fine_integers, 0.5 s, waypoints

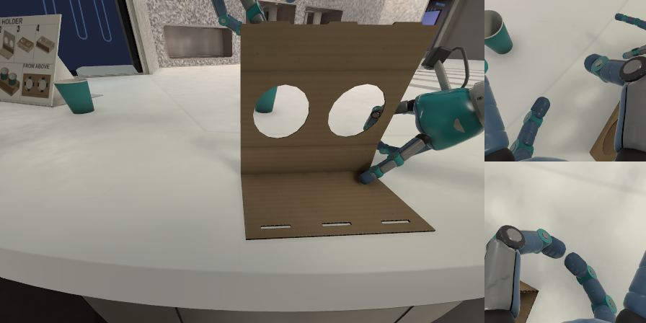R 472 -226 983, 61 50 -62, -17 -68 -72, 5, tips 0 -9 111, 96 0 108, 0 9 111, -98 0 107. L 502 -35 1167, 51 -62 -60, -30 -78 55, 50, tips 0 32 123, 96 0 109, 0 -32 123, -101 0 104. Base. Head 0 31. Camera 165 0 1125, 85 0 -52, 0 -100 0
47229,-22619,98254,-22746,5294,-6865,467,0,-928,11103,9636,0,10820,0,879,11105,-9776,0,10661,50151,-3496,116734,23351,-1481,8029,5007,0,3192,12310,9554,0,10920,0,-3155,12332,-10064,0,10403,0,0,0,11,5487

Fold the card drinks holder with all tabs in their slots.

47302,-22830,96897,-23003,4986,-7629,459,0,-850,11137,9581,0,10875,0,893,11149,-8699,0,11568,42462,-8192,116940,24067,-6032,8137,5018,0,3166,12305,9706,0,10763,0,-3169,12326,-10407,0,9850,4,0,0,-12,5467
